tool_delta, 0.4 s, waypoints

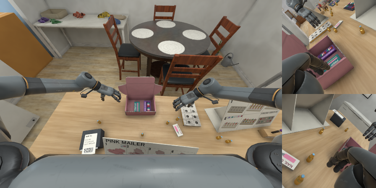R 295 600 313, -1 100 0, -98 -1 -20, 82, tips 17 -2 124, 28 96 125, 6 96 125, -17 96 121. L -220 587 368, 1 100 0, -100 1 0, 96, tips 17 12 122, 29 -106 124, 6 -107 125, -18 -107 121. Base. Head 0 54. Camera 722, 0 81 58, 100 0 0

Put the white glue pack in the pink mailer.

R615546514501500492501t500500500i500500500m500500500r500500500 L500501500t500500500i500500500m500500499r500500500 B500500500 E500500
